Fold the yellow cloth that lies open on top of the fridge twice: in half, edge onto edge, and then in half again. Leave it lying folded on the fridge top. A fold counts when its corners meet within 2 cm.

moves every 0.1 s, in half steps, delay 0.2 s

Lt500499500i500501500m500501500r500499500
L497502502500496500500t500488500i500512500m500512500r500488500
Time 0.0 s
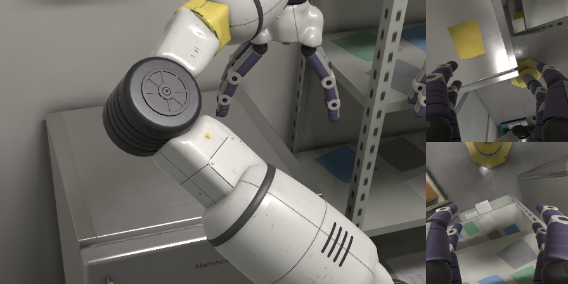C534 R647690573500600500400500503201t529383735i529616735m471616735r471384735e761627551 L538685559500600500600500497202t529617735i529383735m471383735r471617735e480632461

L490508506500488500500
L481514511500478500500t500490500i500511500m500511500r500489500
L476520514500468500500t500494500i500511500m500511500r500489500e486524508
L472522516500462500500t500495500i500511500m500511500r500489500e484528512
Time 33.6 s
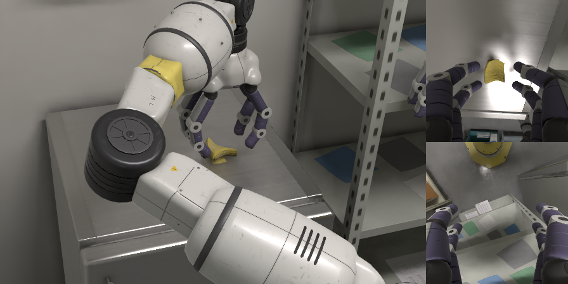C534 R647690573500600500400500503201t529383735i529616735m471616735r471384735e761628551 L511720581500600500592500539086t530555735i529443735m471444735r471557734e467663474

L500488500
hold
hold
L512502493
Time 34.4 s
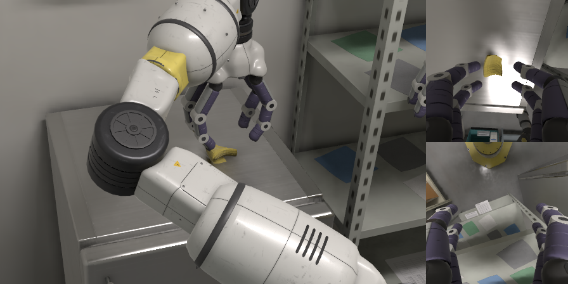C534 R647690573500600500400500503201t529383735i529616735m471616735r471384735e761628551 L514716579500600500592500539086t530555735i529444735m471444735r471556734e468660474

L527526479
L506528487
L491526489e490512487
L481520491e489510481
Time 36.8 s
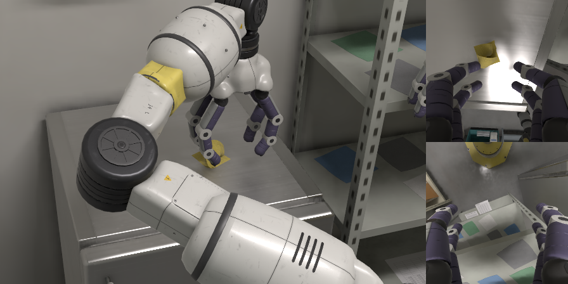C534 R647690573500600500400500503201t529383735i529616735m471616735r471384735e761628551 L516719571500600500592500539086t530555735i529444735m471444735r471556734e464664468

L461482532
L474492522
hold
hold
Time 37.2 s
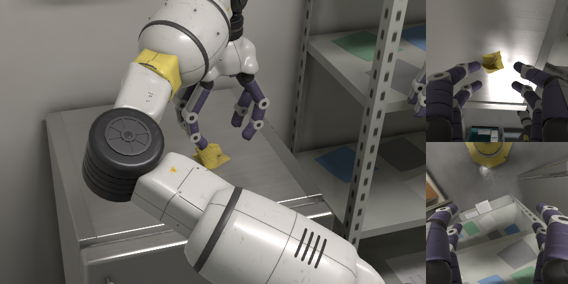C534 R647690573500600500400500503201t529383735i529616735m471616735r471384735e761628551 L509713576501600499592499539086t530555735i529444735m471444735r471556734e467661471

hold
L500502500
hold
hold
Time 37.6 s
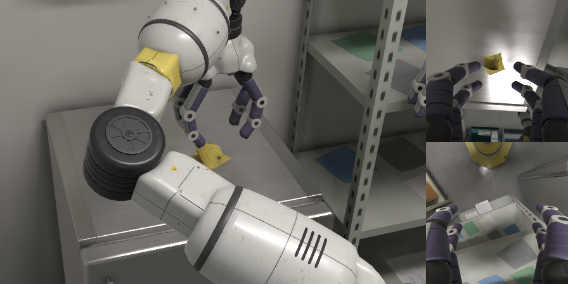C534 R647690573500600500400500503201t529383735i529616735m471616735r471384735e761628551 L507713577500600500592500539086t530555735i529444735m471444735r471556734e467660472

hold
hold
hold
L500500500500498500500t500498500i500501500m500501500r500499500
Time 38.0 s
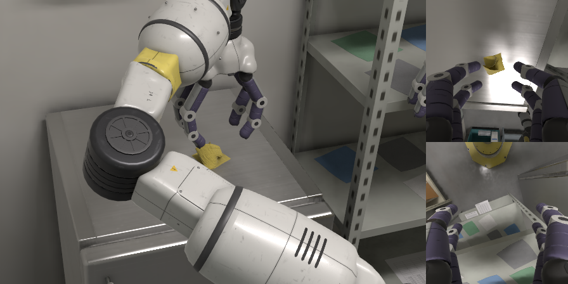C534 R647690573500600500400500503201t529383735i529616735m471616735r471384735e761628551 L508713577500600500592500539086t530555735i529444735m471444735r471556734e467660471

L503500501500492500500t500488500i500512500m500512500r500488500
L504500502500484500500t500487500
L506498503500474500500t500487500i500512500m500512500r500488500
L509498504500468500500t500494500i500512500m500512500r500488500
L511498503500464500500t500494500i500505500m500506500r500495500e507484500
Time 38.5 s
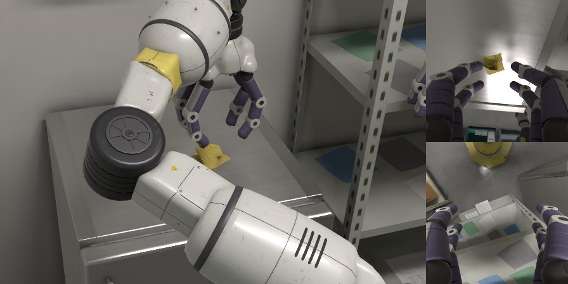C534 R647690573500600500400500503201t529383735i529616735m471616735r471384735e761628551 L508713578500600500590500544068t530546735i529453735m471453735r471548735e467660472

L511500503500464500500t500495500i500505500m500506500r500495500e507484500
L508498502500464500500t500496499i500504499m500504499r500496499
L508500502500462500500t500491498i500513497m500513497r500487497
L509500504500464500500t499500500i500502500m500501500r500498500
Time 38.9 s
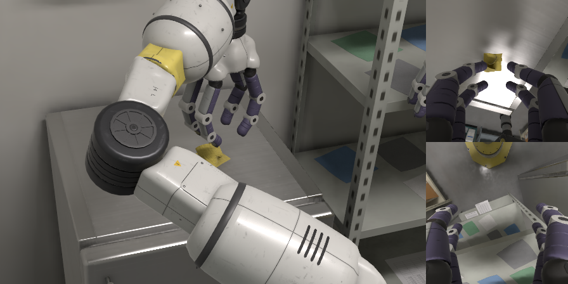C534 R647690573500600500400500503201t529383735i529616735m471616735r471384735e761628551 L510713578500600500576500565050t530537735i529462735m471462735r471539735e468658472

L511500503500464500500t500502501
L511502503500464500500t500504501
L511502503500464500500
L512502505500464500500
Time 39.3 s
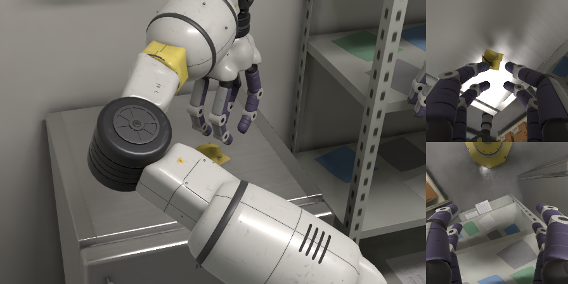C534 R647690573500600500400500503201t529383735i529616735m471616735r471384735e761628551 L512713579500600500556500583041t529534734i529467734m471467734r471533734e469656473

L512504505502464499500e504490500
L509506504502464499500e505488497
L508506502500464500500
L509508504500464500500
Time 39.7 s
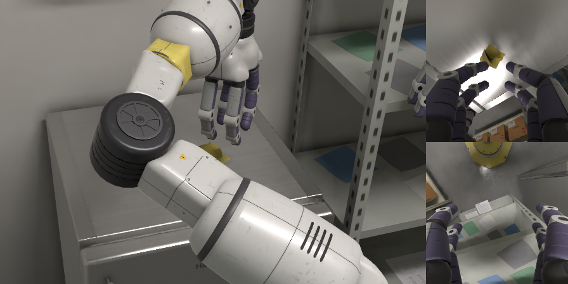C534 R647690573500600500400500503201t529383735i529616735m471616735r471384735e761628551 L514713580500600500531500595044t530535735i529465734m471465735r471535734e470655474

L512508505500464500500
L511508503500464500500
L512508505500464500500
L511510503502464499500
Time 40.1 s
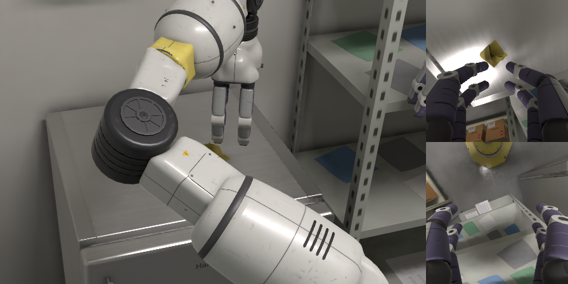C534 R647690573500600500400500503201t529383735i529616735m471616735r471384735e761628551 L516715580500600500505500600044t530535735i529465734m471465735r471535734e472653474

L511510503502466499500e503490498
L508508502500472500500
L506504503500480500500
L503504501500490500500
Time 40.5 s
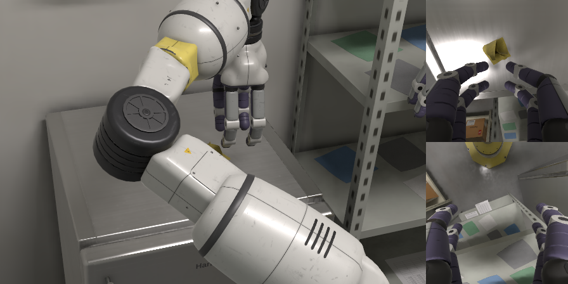C534 R647690573500600500400500503201t529383735i529616735m471616735r471384735e761628551 L518717581500600500479500598044t530535735i529465734m471465735r471535734e472652475

hold
hold
hold
L503508501t500495500i500505500m500505500r500496500
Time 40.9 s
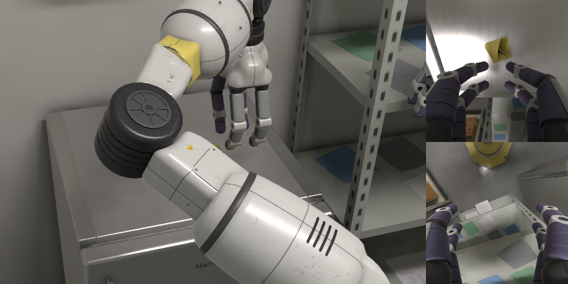C534 R647690573500600500400500503201t529383735i529616735m471616735r471384735e761628551 L519718581499600500469500595044t530535735i529465734m471465735r471535734e473651475

L504518500
L505528497t500495500m500505500r500496500
L502528496t500495500i500505500m500505500r500496500
L497526495i500504500m500505500r500496500
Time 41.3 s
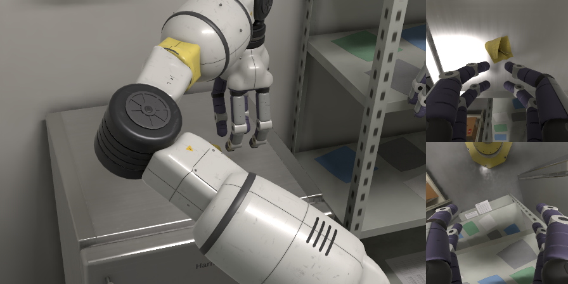C534 R647690573500600500400500503201t529383735i529616735m471616735r471384735e761628551 L520720581499600500470500595036t530531735i529469734m471469735r471532734e473652475

L491520493t500497500r500496500
L484514493t500497499i500503499m500504499r500497499
L482508492t500493498i500509497m500509497r500492497
L479504492t499500500i500501500m500499500r500499500
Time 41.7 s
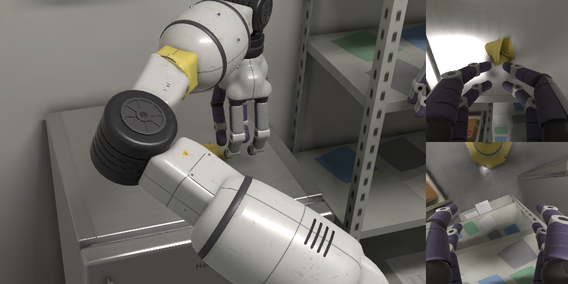C534 R647690573500600500400500503201t529383735i529616735m471616735r471384735e761628551 L519725580499600500470500595027t530526735i529473734m471474734r471527734e471654474

L480502493t500502501i500498501m500497501
L486500496
Lr500501501
L500498500500498500500
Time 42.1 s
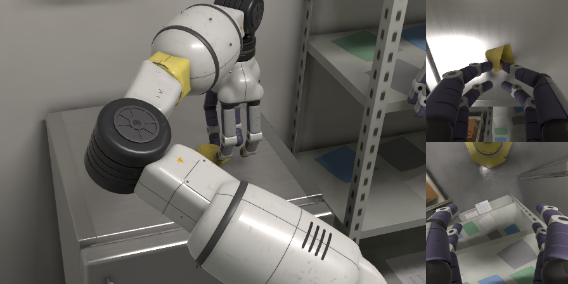C534 R647690573500600500400500503201t529383735i529616735m471616735r471384735e761628551 L515726579500600500470500595024t529525734i529475734m471475734r471525734e469657472

hold
L500500500
hold
Lt500495500i500504500m500505500r500495500
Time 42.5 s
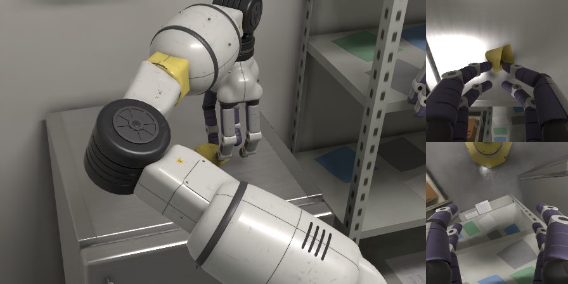C534 R647690573500600500400500503201t529383735i529616735m471616735r471384735e761628551 L515725579500600500469500595025t529525735i529474734m471474734r471526734e469657471

L498500501
L497500502t500495500i500504500r500495500
Lt500495500i500504500m500505500r500495500
Lt500495500i500504500m500505500r500495500
Lt500495500i500504500m500505500r500495500
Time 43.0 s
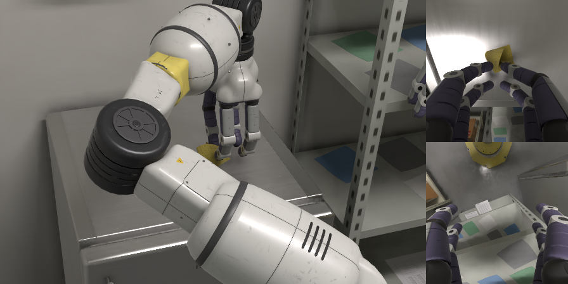C534 R647690573500600500400500503201t529383735i529616735m471616735r471384735e761628551 L514726579500600500469500595016t529520735i529478734m471479734r471521735e469657471

Lt500495500i500504500m500505500r500495500
Lt500495500i500504500m500505500r500495500
Lt500495500i500504500m500505500r500495500
Lt500495500i500504500m500505500r500495500
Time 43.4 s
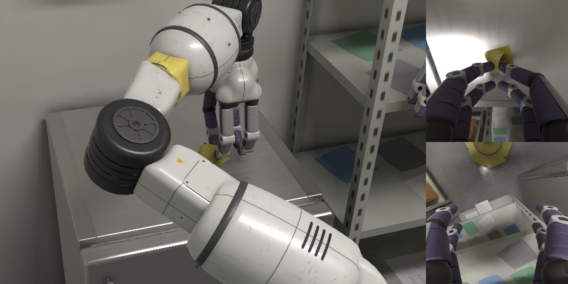C534 R647690573500600500400500503201t529383735i529616735m471616735r471384735e761628551 L514726579500600500469500595005t529513735i529483734m471485735r471515735e469657471

Lt500495500i500505500m500505500r500495500
Lt500495500i500506500m500506500r500494500
Lt500495499i500507499m500507499r500493499
Lt500493497i500508497m500507497r500492497
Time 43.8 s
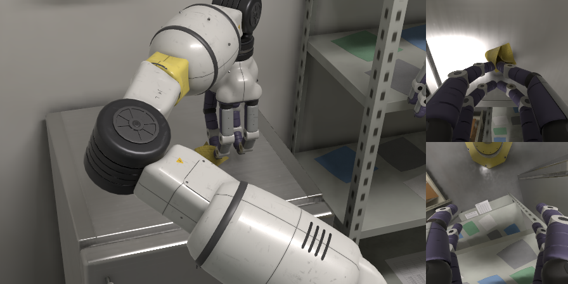C534 R647690573500600500400500503201t529383735i529616735m471616735r471384735e761628551 L514726579500600500469500595000t530510736i529485736m471489735r471511736e469657471

Lt500488495i500515494m500514494r500485494
Lt500484493i500521491m500520490r500479490
hold
Lm500520491
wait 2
L500492500
L500482500
L500470500e507484500
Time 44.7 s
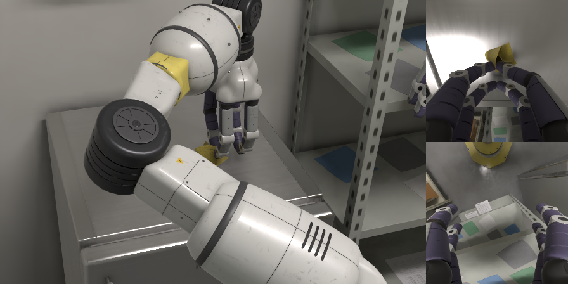C534 R647690573500600500400500503201t529383735i529616735m471616735r471384735e761628551 L514726579500600500469500595000t530508736i529486736m471490736r471509736e469657471

L500462500e510480501
L501452502e513476502
R500500500 L500444500
L500436500
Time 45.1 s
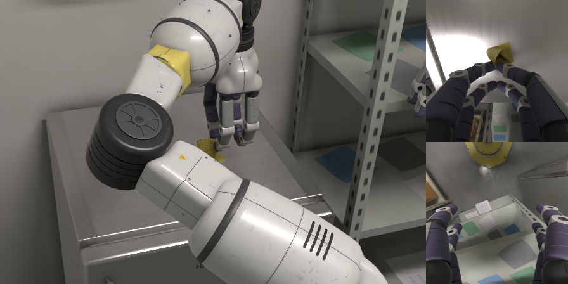C534 R647690573500600500400500503201t529383735i529616735m471616735r471384735e761628551 L514719579500600500469500595000t530508736i529486736m471490736r471509736e470654471

L500428500
L501422502
L500418500e526462508
L500418500e527460507
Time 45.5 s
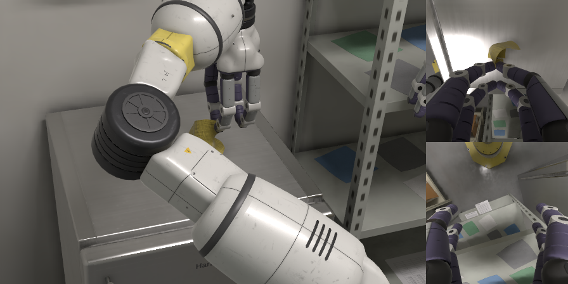C534 R647690573500600500400500503201t529383735i529616735m471616735r471384735e761628551 L514705579500600500469500595000t530508736i529486736m471490736r471509736e472650472

L500418500e527462510
L500422500e527466510
L501426502
L500444500
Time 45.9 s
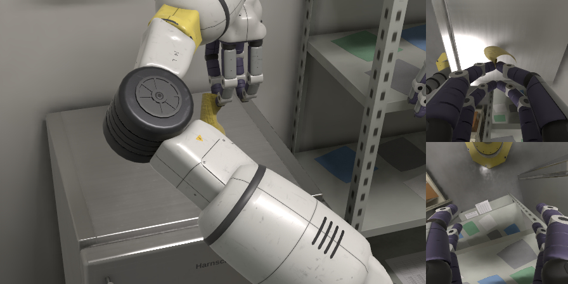C534 R647690573500600500400500503201t529383735i529616735m471616735r471384735e761628551 L514688579501600500469500595000t530508736i529486736m471490736r471509736e477643473

L500462500
L500482500
hold
hold
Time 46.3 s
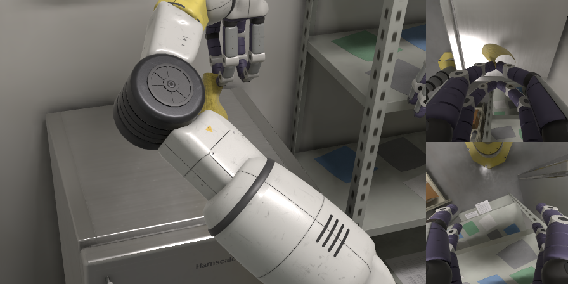C534 R647690573500600500400500503201t529383735i529616735m471616735r471384735e761628551 L514677579500600500469500595000t530508736i529486736m471490736r471509736e481638475

hold
hold
hold
hold
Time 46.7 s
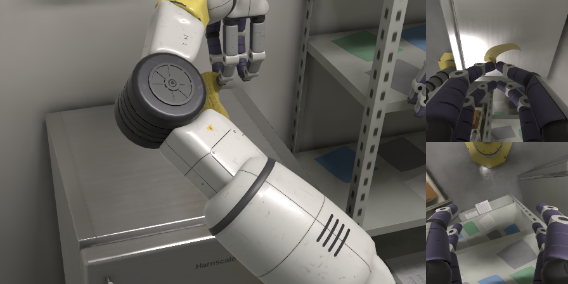C534 R647690573500600500400500503201t529383735i529616735m471616735r471384735e761628551 L514677579500600500469500595000t530508736i529486736m471490736r471509736e482637475

hold
hold
hold
hold
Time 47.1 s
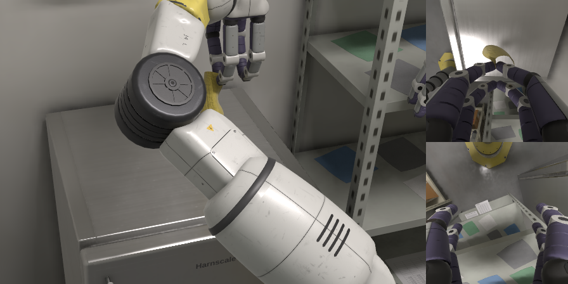C534 R647690573500600500400500503201t529383735i529616735m471616735r471384735e761628551 L514677579500600500469500595000t530508736i529486736m471490736r471509736e482637475

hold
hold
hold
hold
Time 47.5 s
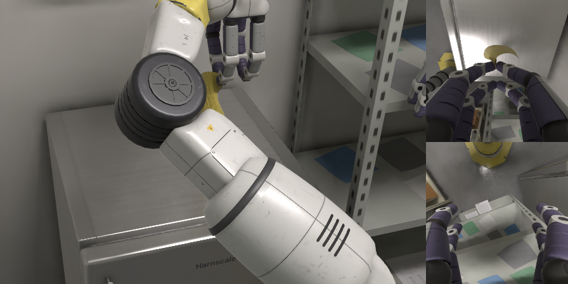C534 R647690573500600500400500503201t529383735i529616735m471616735r471384735e761628551 L514677579500600500469500595000t530508736i529486736m471490736r471509736e482637475

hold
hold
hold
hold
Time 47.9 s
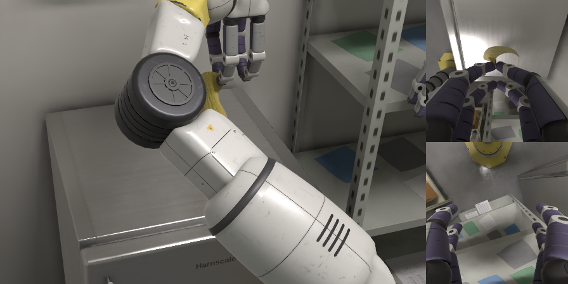C534 R647690573500600500400500503201t529383735i529616735m471616735r471384735e761628551 L514677579500600500469500595000t530508736i529486736m471490736r471509736e482637475

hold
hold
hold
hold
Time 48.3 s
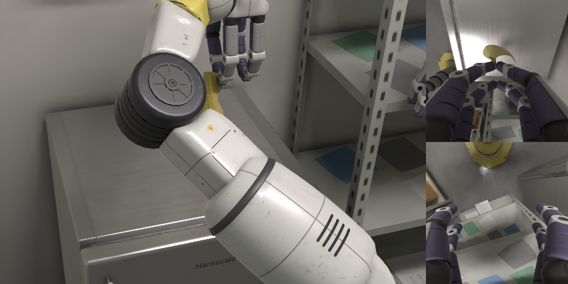C534 R647690573500600500400500503201t529383735i529616735m471616735r471384735e761628551 L514677579500600500469500595000t530508736i529486736m471490736r471509736e482637475

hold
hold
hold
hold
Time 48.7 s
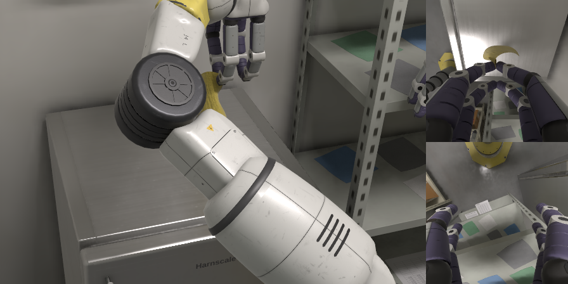C534 R647690573500600500400500503201t529383735i529616735m471616735r471384735e761628551 L514677579500600500469500595000t530508736i529486736m471490736r471509736e482637475

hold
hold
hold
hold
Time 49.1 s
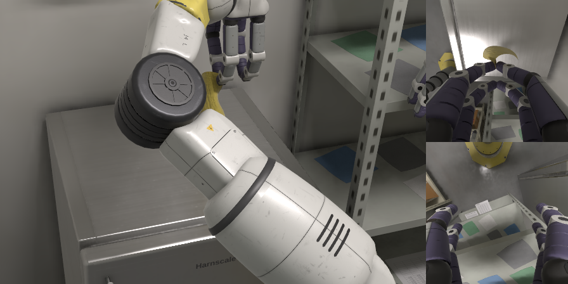C534 R647690573500600500400500503201t529383735i529616735m471616735r471384735e761628551 L514677579500600500469500595000t530508736i529486736m471490736r471509736e482637475

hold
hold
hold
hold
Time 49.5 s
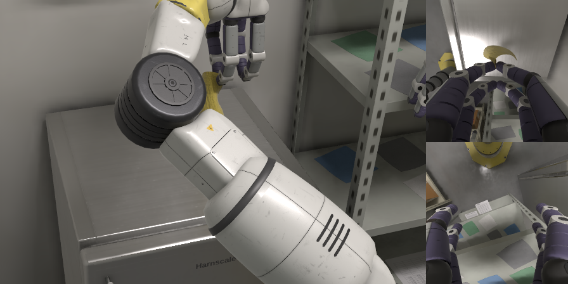C534 R647690573500600500400500503201t529383735i529616735m471616735r471384735e761628551 L514677579500600500469500595000t530508736i529486736m471490736r471509736e482637475

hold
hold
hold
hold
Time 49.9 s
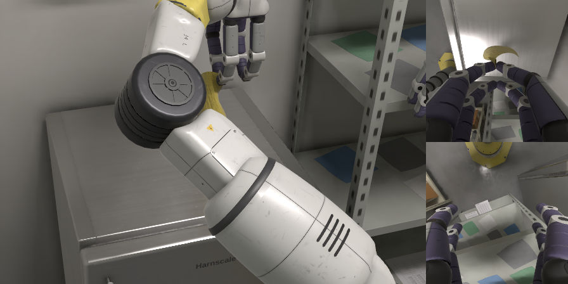C534 R647690573500600500400500503201t529383735i529616735m471616735r471384735e761628551 L514677579500600500469500595000t530508736i529486736m471490736r471509736e482637475

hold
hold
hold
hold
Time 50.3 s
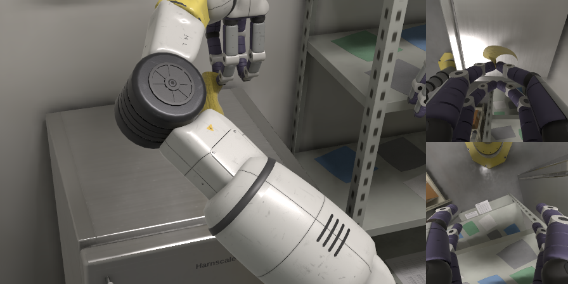C534 R647690573500600500400500503201t529383735i529616735m471616735r471384735e761628551 L514677579500600500469500595000t530508736i529486736m471490736r471509736e482637475

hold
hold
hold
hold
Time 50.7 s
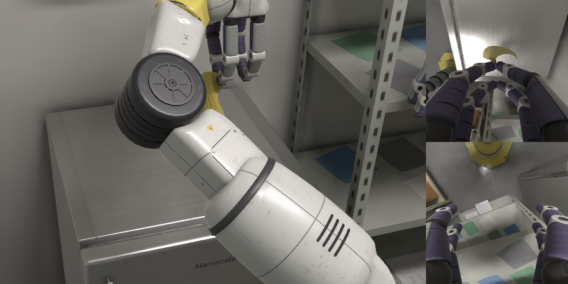C534 R647690573500600500400500503201t529383735i529616735m471616735r471384735e761628551 L514677579500600500469500595000t530508736i529486736m471490736r471509736e482637475

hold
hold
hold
L497498502503502498500
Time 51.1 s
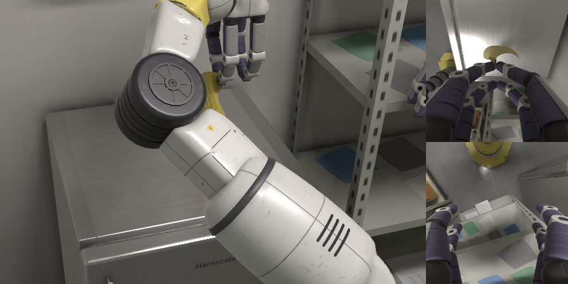C534 R647690573500600500400500503201t529383735i529616735m471616735r471384735e761628551 L514677579500600500469500595000t530508736i529486736m471490736r471509736e482637475

L492498507509504495500
L486498511513504490500
L480500514518504487500
L479500515521506485500
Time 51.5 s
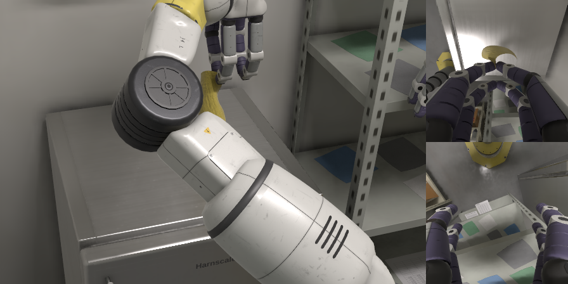C534 R647690573500600500400500503201t529383735i529616735m471616735r471384735e761628551 L514677580502600504471497596000t530508736i529486736m471490736r471509736e480638474

L479500515523506484500
L479500515523506484500
L479502515524506486500
L479500515524506486500
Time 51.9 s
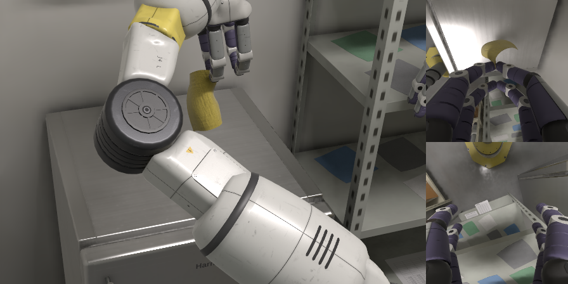C534 R647690572500600500400500503201t529383735i529616735m471616735r471384735e761628551 L510676584512598518474486595000t529507736i529486736m471490736r471509736e474645468

L481500516523506484500e466542458
L481500516525506483500
L479502515523506484500
L477502516523506484500
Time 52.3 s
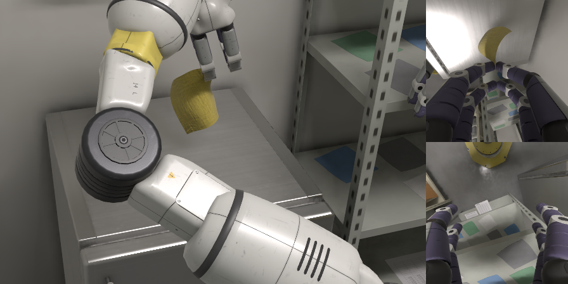C534 R647690573500600500400500503201t529383735i529616735m471616735r471384735e761628551 L507676587521593530476475594000t529507735i529486736m471490736r471509736e466653460

L480502517523508484500
L481502516523506484500
L480500514523506484500
L477502516523506484500
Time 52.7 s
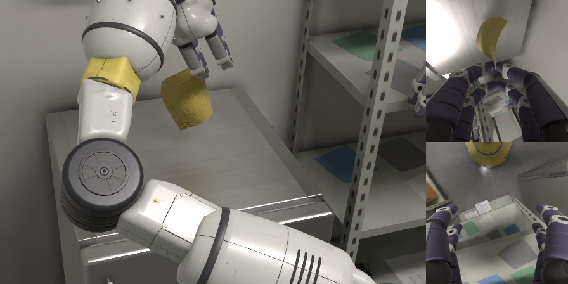C534 R647690573500600500400500503201t529383735i529616735m471616735r471384735e761628551 L503676592534583544477461589000t529506735i529485736m471490736r471509736e460663453

L478502518523506484500
L481504518523506484500
L481502516524506486500
L484502512519504489500
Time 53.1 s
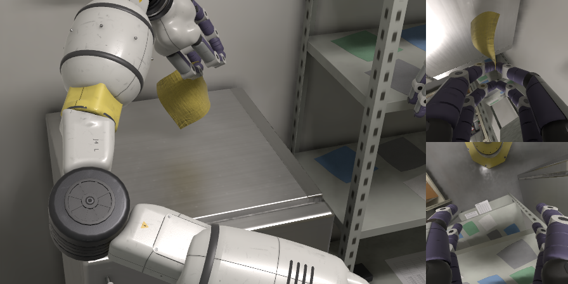C534 R647690573500600500400500503201t529383735i529616735m471616735r471384735e761628551 L499676596544571555476450584000t529506735i529485736m471490736r471509736e456672448

L491500508512502493500
hold
hold
L500500500
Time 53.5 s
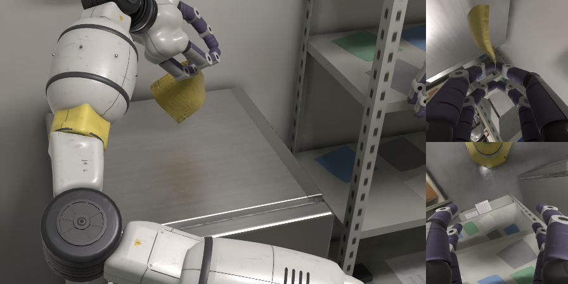C534 R647690573500600500400500503201t529383735i529616735m471616735r471384735e761628551 L496676598551561561475443578000t529506735i529485736m471490736r471509736e454679443

hold
hold
hold
hold
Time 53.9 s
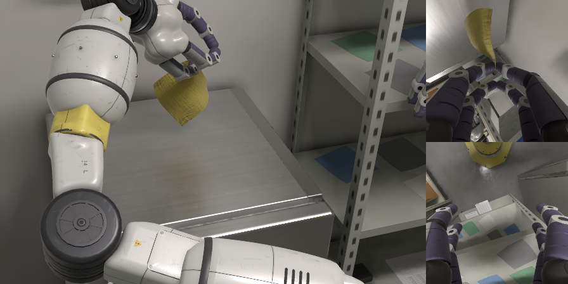C534 R647690573500600500400500503201t529383735i529616735m471616735r471384735e761628551 L496676598550561561475443578000t529506735i529485736m471490736r471509736e454680443

hold
hold
hold
hold
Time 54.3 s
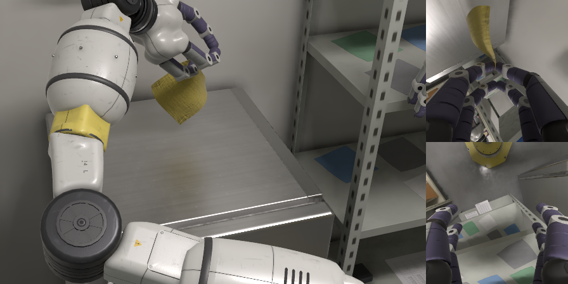C534 R647690573500600500400500503201t529383735i529616735m471616735r471384735e761628551 L497676598550561561475443578000t529506735i529485736m471490736r471509736e454680443

hold
hold
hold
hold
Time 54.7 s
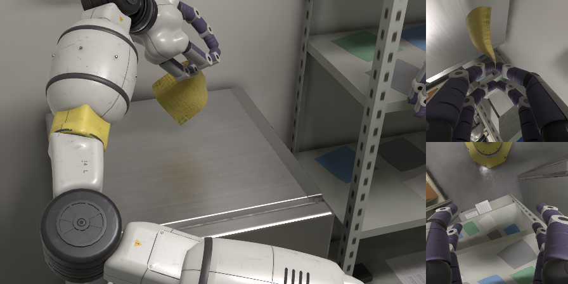C534 R647690573500600500400500503201t529383735i529616735m471616735r471384735e761628551 L497676598550561561475443578000t529506735i529485736m471490736r471509736e454680443

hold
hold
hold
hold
